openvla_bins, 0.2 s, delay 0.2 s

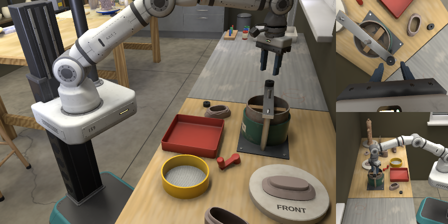R 361 -152 959, 6 86 51, -49 -42 77, 47. Base. Camera 594, -6 -86 -51

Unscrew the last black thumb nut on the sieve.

128 130 129 128 128 128 108 128 128 128
